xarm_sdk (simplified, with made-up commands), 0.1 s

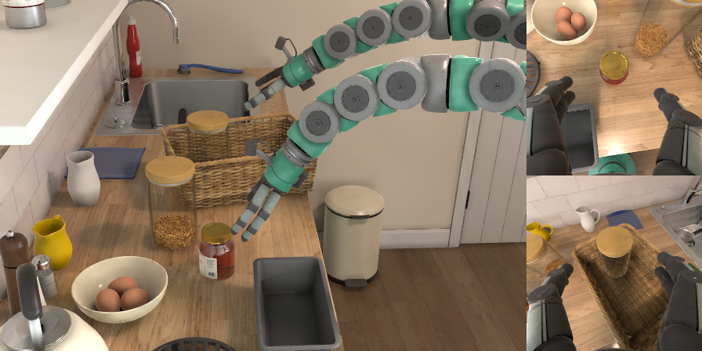R 849 -329 254, 81 -13 -57, -16 -99 0, 119, tips 0 -69 146, 12 67 146, -12 67 147. L 833 11 143, 57 -2 -82, -4 -100 0, 115, tips 0 67 145, 12 -65 147, -12 -65 147. Camera 717 1039 745, 8 -89 -45, -100 -9 0
right.set_servo_cartesian([849.4, -329.3, 254.3, -179.9, -54.9, -9.1])
right.set_gripper_position(800)
right.move_thumb(0.0, -68.7, 145.7)
right.move_index(11.5, 67.2, 146.3)
right.move_middle(-11.5, 66.9, 146.6)
left.set_servo_cartesian([832.9, 11.2, 142.9, -179.8, -34.8, -2.1])
left.set_gripper_position(774)
left.move_thumb(0.0, 66.5, 145.5)
left.move_index(11.5, -65.5, 146.8)
left.move_middle(-11.5, -65.5, 146.8)

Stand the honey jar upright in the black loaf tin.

right.move_thumb(0.0, -68.6, 145.7)
right.move_index(11.5, 67.5, 146.2)
right.move_middle(-11.5, 67.0, 146.5)
left.set_servo_cartesian([841.9, 10.7, 130.9, -179.8, -34.8, -2.1])
left.set_gripper_position(704)
left.move_thumb(0.0, 59.5, 145.5)
left.move_index(11.5, -61.5, 146.8)
left.move_middle(-11.5, -61.5, 146.8)
